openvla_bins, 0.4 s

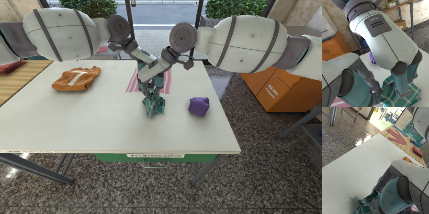R -39 -49 539, 0 67 75, -100 6 -5, 0, tips 21 47 154, 29 65 155, 6 65 155. L -46 -103 589, 2 80 59, -100 3 0, 0, tips 19 -47 152, 31 -61 154, 6 -55 151. Base. Head 0 48. Camera 1272, 0 -67 -74

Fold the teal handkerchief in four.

124 119 101 128 131 133 1 128 128 128 128 128 128 128 128 128 126 117 101 135 128 131 0 128 128 128 128 128 128 128 128 128 128 128 128 128 128
